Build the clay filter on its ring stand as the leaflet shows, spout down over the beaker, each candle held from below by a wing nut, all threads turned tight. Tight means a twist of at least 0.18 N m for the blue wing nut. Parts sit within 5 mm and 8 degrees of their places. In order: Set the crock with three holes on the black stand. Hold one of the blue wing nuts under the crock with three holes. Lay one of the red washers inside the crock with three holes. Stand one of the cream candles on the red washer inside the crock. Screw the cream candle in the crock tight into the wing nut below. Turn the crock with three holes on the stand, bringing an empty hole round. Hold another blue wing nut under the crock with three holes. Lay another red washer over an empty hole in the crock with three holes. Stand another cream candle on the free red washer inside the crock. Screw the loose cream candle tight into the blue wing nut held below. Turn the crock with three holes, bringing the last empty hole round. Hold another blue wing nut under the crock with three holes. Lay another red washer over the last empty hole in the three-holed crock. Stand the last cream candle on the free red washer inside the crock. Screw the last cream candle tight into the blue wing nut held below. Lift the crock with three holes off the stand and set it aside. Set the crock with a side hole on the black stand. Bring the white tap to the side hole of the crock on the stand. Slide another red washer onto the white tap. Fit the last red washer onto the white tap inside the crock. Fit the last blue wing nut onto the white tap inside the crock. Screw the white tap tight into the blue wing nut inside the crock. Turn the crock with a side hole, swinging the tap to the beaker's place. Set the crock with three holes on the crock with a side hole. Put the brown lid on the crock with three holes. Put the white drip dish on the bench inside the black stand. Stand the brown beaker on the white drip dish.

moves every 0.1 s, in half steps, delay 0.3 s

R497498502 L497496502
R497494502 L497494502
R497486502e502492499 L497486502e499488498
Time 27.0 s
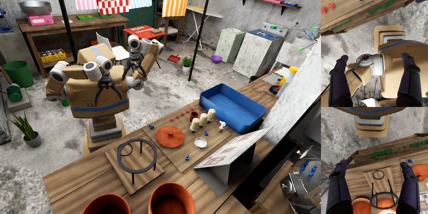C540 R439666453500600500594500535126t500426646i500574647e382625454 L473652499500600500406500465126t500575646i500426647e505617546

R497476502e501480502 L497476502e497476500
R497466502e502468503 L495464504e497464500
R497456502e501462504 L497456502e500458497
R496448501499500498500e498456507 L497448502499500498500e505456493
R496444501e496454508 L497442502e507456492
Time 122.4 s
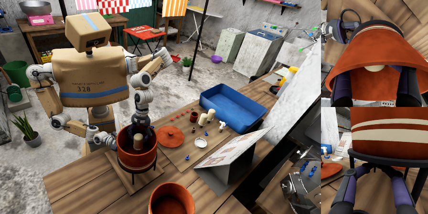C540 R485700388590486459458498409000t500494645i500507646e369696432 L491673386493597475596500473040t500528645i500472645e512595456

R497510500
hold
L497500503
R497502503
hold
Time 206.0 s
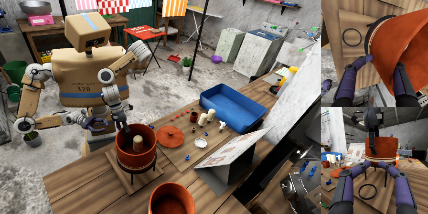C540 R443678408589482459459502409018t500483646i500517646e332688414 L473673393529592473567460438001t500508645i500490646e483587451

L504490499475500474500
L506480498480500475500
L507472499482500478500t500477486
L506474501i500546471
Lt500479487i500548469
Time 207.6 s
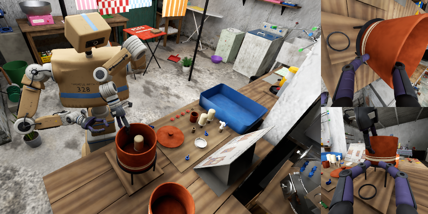C540 R443678408589482459459502409018t500483646i500517646e332688414 L478670395535581453550442436009t500505644i500480649e484582455

L547482518491562495500e627514561
L550488513491564495500e647548567
L553488508490566498500
L555486501489568499500e632596583
L553484492490570501500e607598575
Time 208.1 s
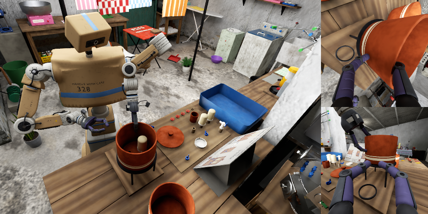C540 R443679408590482459459502409018t500483646i500517646e332687414 L489669399505581442510442419008t500505644i500481649e518584470

L554482486490570501500e570580556
L549482480488570502500e537554529
L545482473490568503500
L538482468490564503500
L533482465491562505500
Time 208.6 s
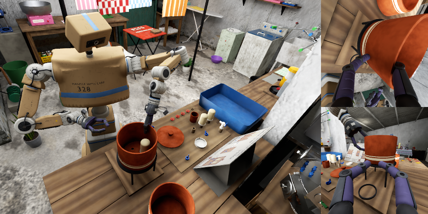C540 R443679408589482459459502409018t500483646i500517646e332688414 L502669396473582449466442426007t500506644i500482648e540603485

L527484464492558506500
L522484464492554506500
L516484466492548506500
L510482471492542506500
L502488483492526506500
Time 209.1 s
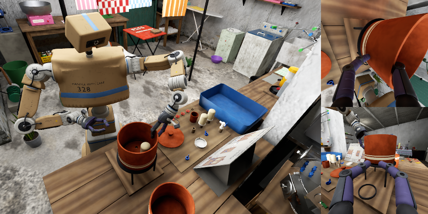C540 R443679408589482459459502409018t500483646i500517646e332688414 L511669388450581470433442454007t500506644i500482648e532604469

L496496495494510505500
L495502504497502500500
L494504502501502494500
L494500502500500497500
hold
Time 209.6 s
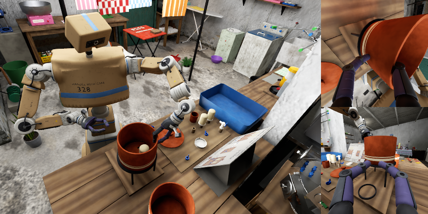C540 R443678408589482459459502409018t500483646i500517646e332688414 L512671383447582479424443469007t500506644i500482648e524606458

Li500545471
hold
L495498504498502504500
L495498504499500496500
L495498504503500487500e484500484
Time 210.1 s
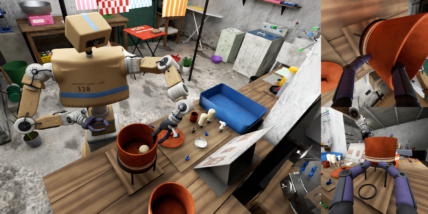C540 R443678408589482459459502409018t500483646i500517646e332688414 L512671383451585480422447468006t500506644i500483648e523605457

L495498504504500483500
L495498504506502482500
L495498504505502481500e472502476
L494510502504500483500t500481490i500533482
L494510502502500490500t500493497i500511496
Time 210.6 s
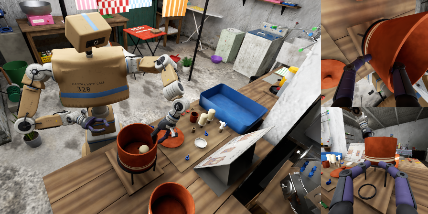C540 R443679408589482459459502409018t500483646i500517646e332688414 L512671383462591483416458466002t500506644i500487647e517602454

L495508504t500501500i500497501
Lt500503500i500495501
L495504504501500502500t500505500i500493501
Lt500515501i500487500
Lt500514501i500489499
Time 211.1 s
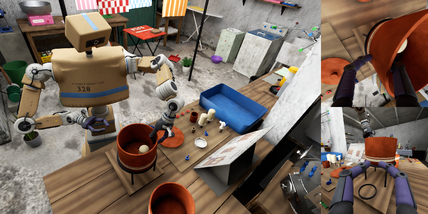C540 R443679408589482459459502409018t500483646i500517646e332688414 L512673383470594485412466466006t500508645i500485647e514603452

Li500495499
Li500500499
Li500502500
L500494503499500498500
L498472504492498496500
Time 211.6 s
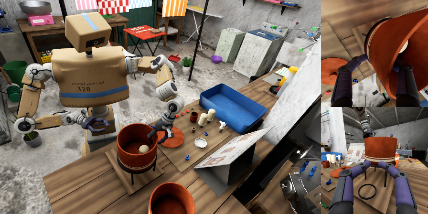C540 R443678408589482459459502409018t500483646i500517646e332688414 L512673383469594485413466465030t500523646i500476646e514603452

L497448505485498494500
L496428508478498490500e526466544
L498420510475498489500
L496428508478498490500
L495438507482500491500
L495466504
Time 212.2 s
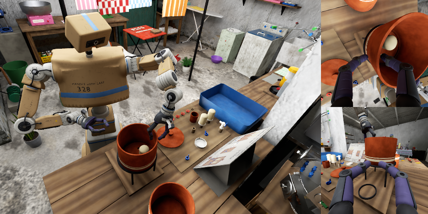C540 R443678408589482459459502409018t500483646i500517646e332688414 L512660384476593472411467469030t500523646i500477647e520596462

L497486503497500500500
hold
hold
hold
hold
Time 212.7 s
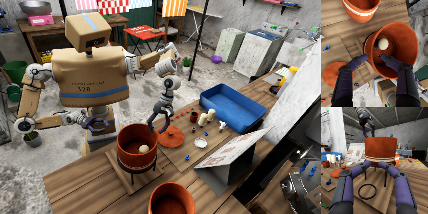C540 R443679408589482459459502409018t500483646i500517646e332688414 L512652384479591464410468471030t500523646i500477647e522592467

hold
L496498501
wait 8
B499502500
B497507499
B493516497
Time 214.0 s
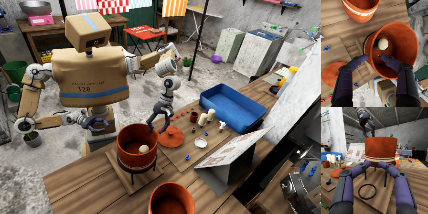C540 R443678408589482459459502409018t500483646i500517646e332688414 L511652384479591464410468471030t500523646i500477647e522592467

B489525496
B486534495
B483541493
B480547492
B478552492
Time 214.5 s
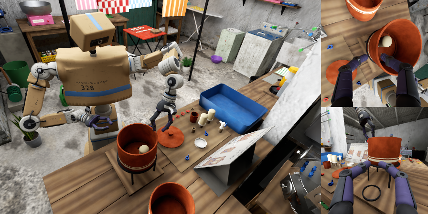C540 R450678415589482458458502409018t500483646i500517646e340688422 L518652390479591464410468472030t500523646i500477647e530592473

B476556491
B476557491
B476557491
B476556491
B477553492
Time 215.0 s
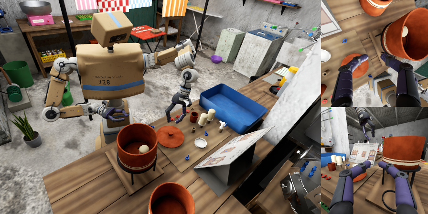C540 R470678433588482455455502411018t500483646i500517646e359688444 L537652407477591465409468475030t500523646i500477647e551592489

B480547493
B483542493
B486534495
B489525496
B493516497
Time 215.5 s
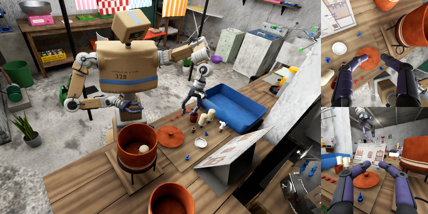C540 R491678452586482452452502412018t500483646i500517646e379688464 L558652423476591466408467478030t500523646i500477647e572592503

hold
hold
hold
hold
hold
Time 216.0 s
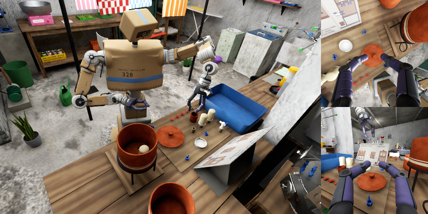C540 R495678455586482452451502413018t500483646i500517646e385688470 L562652426476591466408468478030t500523646i500477647e578592507

hold
hold
hold
R493494490472498508500t500502499i500497499 L501520493503482509500t500496500i500505500
R490492479442498518500t500506498i500492497 L504544482507462518500
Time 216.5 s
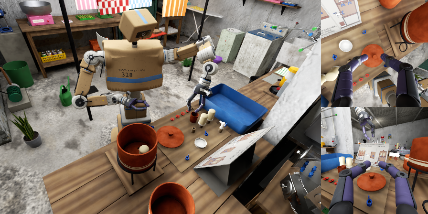C540 R495678455586482452452502413018t500483646i500517646e385688470 L562652426476591466408468478030t500523646i500477647e579592507

R488492470423498525500t500502499i500497499 L507558476510448527500t500496500i500505500
R486490469413498526500t500505499i500492498e472442457 L506558475511442528500t500496500i500505500
R485488470409498527500t500497502i500504502e476436456 L507556476512440530500t500494498i500510497
R486488472408498526500 L506554477512440530500t500498500i500503500
R488488473411498526500 L506550480512440530500t500492497i500512495
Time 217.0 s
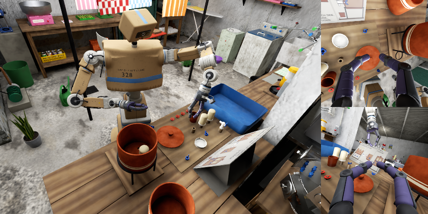C540 R493677450590475464456453424009t500487644i500512644e380679463 L563663421473589464427456448020t500518646i500482647e583601504

R488488470409498524500 L506548480512440530500t500503501i500498501
R488488470409498524500t500499500e488436470 L504548482512440530500t500502501i500497501
R486488472411498523500e492434472 L504546482512442530500t500504502
R488486470406498522500e495434474 L504546482514442531500
R488486470408496520500e496436479 L504546482514442531500
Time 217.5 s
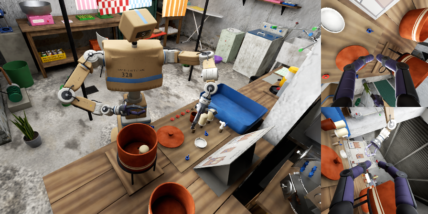C540 R490675442596476487474404487015t500484646i500516646e375664455 L565677415470586459478452415011t500515645i500488645e586614500

R488486470408496520500e500434480 L504548482514440531500
R486484469408494520500 L504548482517440531500
R488482467408492517500 L506548480517442531500
R486482463406490516500 L504550482515442530500
R488482459407486513500 L506552483515442530500
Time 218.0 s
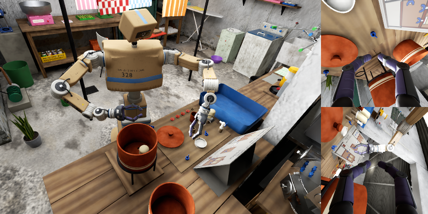C540 R487672434599491504490423563016t500483646i500516646e373647450 L566690409469583454538467414015t500516646i500485646e585626497

R492482457412484510500e516462490 L504552484514442528500
R509484466429488508500e526480492 L503550489512448527500
R524490479452492505500 L500544494510458521500
R523494492475494503500 L499526499506476511500
hold
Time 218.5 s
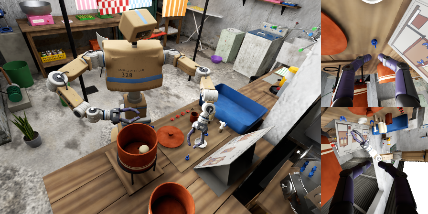C540 R485669424598509515486489598016t500483646i500516646e376635447 L568705403471582451582494442015t500516646i500485646e581637493

L499498504500498500500
hold
hold
hold
hold
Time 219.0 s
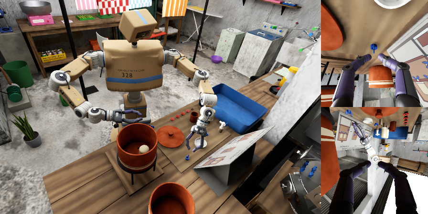C540 R488669423598512517483500599016t500483646i500516646e379634446 L568708403472582450588500452015t500516646i500485646e581640492

L499496507
hold
L499496504
L499496504
hold
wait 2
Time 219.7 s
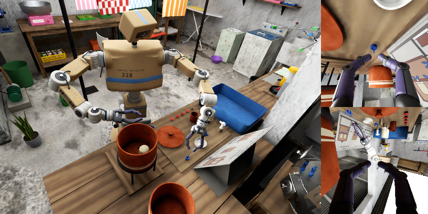C540 R488669423598512517483500599016t500483646i500516646e379634446 L568708403472582450588500452015t500516646i500485646e581640493

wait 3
L493516499500502500500
L490534493
L489540491500502500500
L490534493499502499500
L493526496
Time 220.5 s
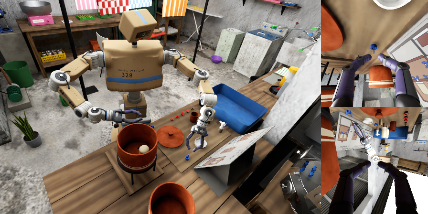C540 R488669423598512517483500599016t500483646i500516646e379634446 L567712402472582450587500451015t500516646i500485646e578642491

L494516500
L497506503
hold
L497498506
Lt500495500i500504500
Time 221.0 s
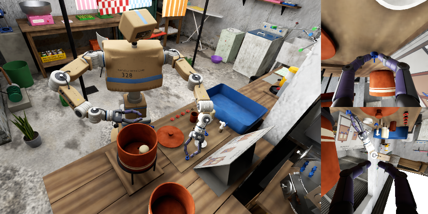C540 R488669423598512517483500599016t500483646i500516646e379634446 L566719400472582450587500450015t500516646i500485646e571645487

hold
hold
Lt500495500i500504500
Li500504500
Lt500496500i500504500
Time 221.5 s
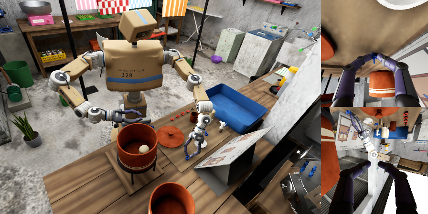C540 R488669423598512517483500599016t500483646i500516646e379634446 L566719399472582450587500450008t500512646i500488646e570645487

Lt500499500i500501500
Lt500490495i500515493
Lt500480489i500529483
Lt500474483i500538473
Li500536474
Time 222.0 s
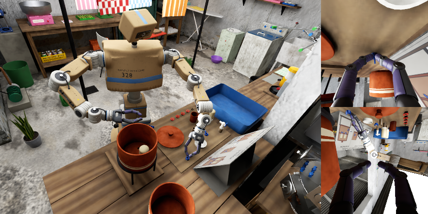C540 R488669423598512517483500599016t500483646i500516646e379634446 L566719399472582450587500450002t500509646i500490647e570645487

Lt500475484i500536474
hold
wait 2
L497496508
L496496510
hold
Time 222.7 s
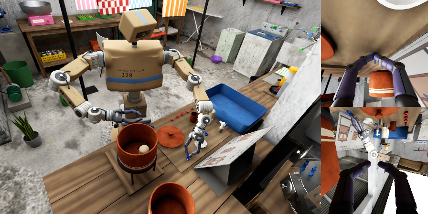C540 R488669423598512517483500599016t500483646i500516646e379634446 L566719399472582450587500450000t500506645i500492646e570645487

L498496510
hold
hold
L493462510499504501500
L486426514497510503500
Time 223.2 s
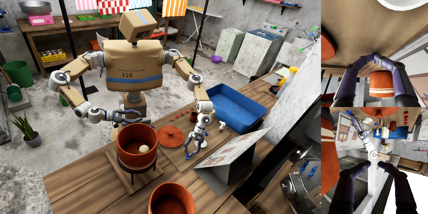C540 R488669423598512517483500599016t500483646i500516646e379634446 L566719400472582450587499450000t500506645i500492646e572645488

L467408524494522506500
L446412536493532507500
L430420543493536507500
L425424546494540506500
L420428547496542504500
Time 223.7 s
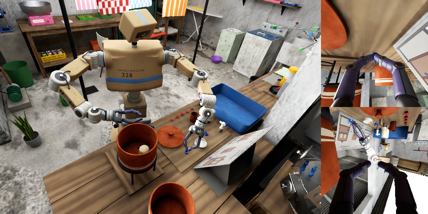C540 R488669423598512517483500599016t500483646i500516646e379634446 L558701405461579452577500436000t500506645i500492646e581638493

L419428546497544503500
L417428547500544500500
L417428547501544499500
L417430547503542497500
L416432546504538496500
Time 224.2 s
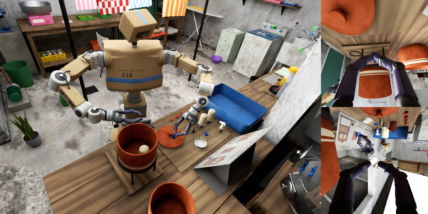C540 R488669423598512517483500599016t500483646i500516646e379634446 L540685415446577465552498415000t500506645i500492646e584629495

L409436541506534494500
L406446536507532493500e427440471
L409468522506524494500e423450472
L424490508504514496500
L455500502501506499500
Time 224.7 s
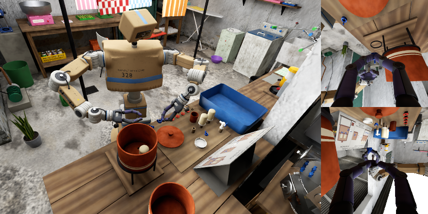C540 R488669423598512517483500599016t500483646i500516646e379634446 L515668426442581488520500402000t500506645i500492646e572616489

L483498503
hold
hold
hold
L501498504
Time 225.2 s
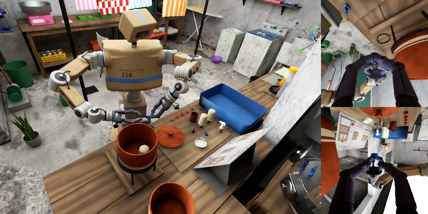C540 R488669423598512517483500599016t500483646i500516646e380633446 L507668426443582492516501401000t500506645i500492646e563612486

L503498503
L504500501
hold
hold
L501498504
hold
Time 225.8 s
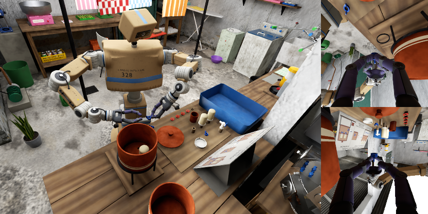C540 R488669423598512517483500599016t500483646i500516646e379633446 L507668425443581492516501401000t500506645i500492646e563613486

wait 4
R518498504501502496500
R534500506501502493500
R542502509500500492500
R540502509500500494500
R525498506
hold
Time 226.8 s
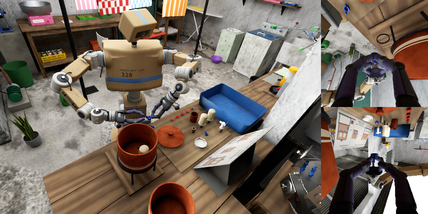C540 R494669423598508516484500599016t500483646i500516646e384637445 L507668425443581492516501401000t500506645i500492646e563612486

hold
Rt500505500i500496500
hold
Rt500505500i500496500
Rt500505500i500495500
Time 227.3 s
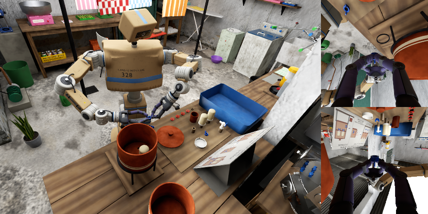C540 R497669424598507516484500599015t500484646i500516646e386638445 L507668425443581492516501401000t500506645i500492646e563612486

Rt500505500
Rt500505500i500495500
Rt500501500i500499500
R501498504t500510495i500484493
Rt500520488i500470482
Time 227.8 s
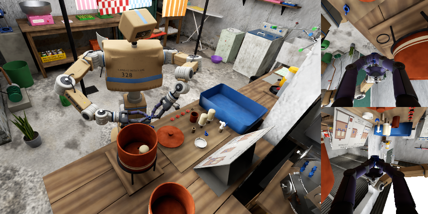C540 R497669423598507516484500599003t500491647i500510647e386638445 L507668425443581492516501401000t500506645i500492645e563612486

Rt500527482i500461472
R500496503
Lt500479488i500532479
Lt500487494i500522488
Lt500514506i500494504
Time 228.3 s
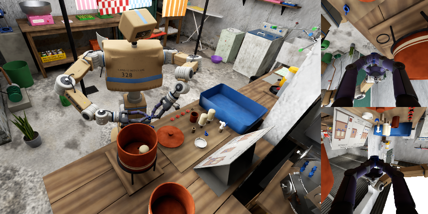C540 R497669424598507516484500599000t500493645i500510647e386638445 L507668425443581492516501401000t500506645i500493645e563612486

Lt500548507i500466507
Lt500561502i500443503
Rt500524485i500463474 Li500442498
Lt500526494i500460494
Lt500511496
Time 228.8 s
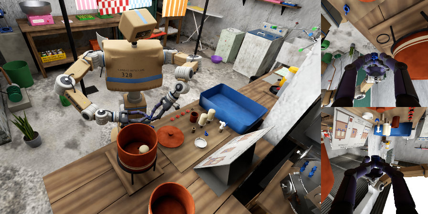C540 R497669424598507516484500599000t500495644i500509646e386638445 L507668425443581492516501401085t500557652i500455653e563612486

Lt500507497
hold
Lt500503499
R494498506510502499500 L504492510500500497500t500491501i500509500
R480500508531504498500 L514480523500500494500t500486501i500511500
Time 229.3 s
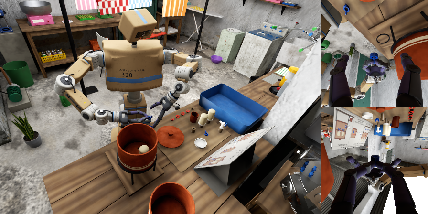C540 R497669424598507516484500599000t500495645i500509646e386638445 L507668425443581492516501401126t500575646i500427647e563613486

R472502517555506494500 L529478539500500489500i500511499
R477506528575506491500 L545502560500500480500t500492499i500510499e551484532
R488508537588506490500 L557528573500500475500t500494499i500511499e559488537
R498508538593506490500 L564542580500498472500t500495499i500512500e556488540
R500508537593506490500 L563542578502500473500t500494500i500513500e543488536
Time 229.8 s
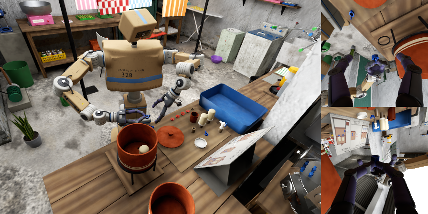C540 R492670427599496513487458590000t500495645i500509646e380645447 L515667434452587491516499401102t500560646i500442646e570609490

R500510537595506488500 L563544578503500472500t500493500i500513495e536494532
R501508535592506488500e491550523 L563544576503502472500t500492500i500513490e529488530
R502508534593504487500e496548521 L560546576505502473500t500492500i500513485e525488529
R502506534592504485500e497546523 L559542574505502476500t500492498i500511489e524494527
R502508534592504485500 L561544574506504477500t500492494i500504493e521492527
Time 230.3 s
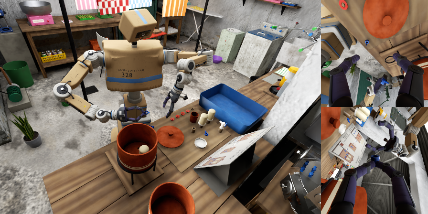C540 R492673436598482497484406529000t500495645i500508646e375659453 L532680454475596491516495401071t500550646i500462640e583607501

R502506534591504484500 L563542576507504479500t500492491i500503498e522494529
R502506534589506483500 L561542574506504483500t500490488i500502499e527506530
R502508537594506481500 L561544577506506483500t500489489
R504504535591506481500 L561542574504506487500t500491497i500506498
R505506537591508478500 L561546574504506490500t500505504i500501500
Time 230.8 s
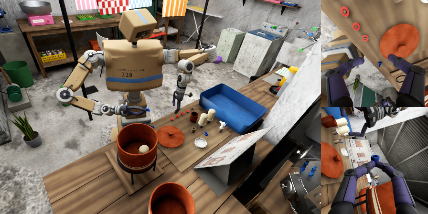C540 R493675444595480476470418451000t500495644i500508646e374671459 L549692473492600496512497401048t500535635i500471631e591606510

R505506540589510477500e522548531 L560548573504506493500t500503501
R504506538587510477500 L554552567504508493500t500499496
R502506537575510480500 L543554553t500495495
R501504530555508485500 L527544533503504497500t500496497
R498500516528504492500 L510522516t500496499i500509497
